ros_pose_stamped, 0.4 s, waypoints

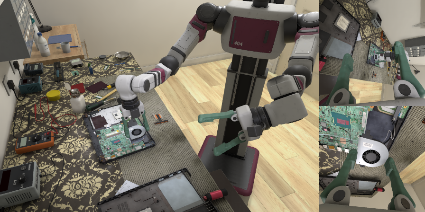R 555 -329 840, 3 16 -99, -76 64 8, 69. L 679 -11 1039, 33 -82 -46, -1 -49 87, 100. Camera 1186 79 1502, -73 -35 -59, -43 90 -1
right_pose: {position: {x: 0.5554, y: -0.3294, z: 0.8398}, orientation: {x: -0.417, y: 0.905, z: 0.064, w: 0.048}}
right_gripper: {position: 0.0693}
left_pose: {position: {x: 0.6789, y: -0.0110, z: 1.0389}, orientation: {x: 0.850, y: 0.080, z: 0.150, w: 0.499}}
left_gripper: {position: 0.0997}

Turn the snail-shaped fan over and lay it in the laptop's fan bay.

right_pose: {position: {x: 0.5456, y: -0.3364, z: 0.8271}, orientation: {x: -0.415, y: 0.906, z: 0.061, w: 0.049}}
right_gripper: {position: 0.0571}
left_pose: {position: {x: 0.6785, y: -0.0113, z: 1.0392}, orientation: {x: 0.849, y: 0.080, z: 0.145, w: 0.502}}
